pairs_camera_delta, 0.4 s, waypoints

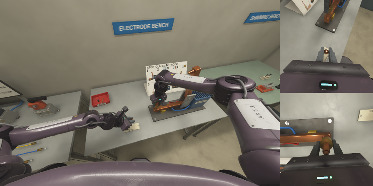R 134 95 743, 1 64 77, -96 22 -18, 40. L -52 186 642, 53 21 82, 57 63 -53, 15. Base. Head 2 50. Camera 765, 0 -64 -77

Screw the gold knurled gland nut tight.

R: position x=+0 y=+2 z=+0 rotation rx=+0.2 ry=+32.8 rz=+39.3 grip=-10 | L: position x=+0 y=+0 z=+0 grip=-15 | base forward=+0 left=+0 turn_left=+0.0
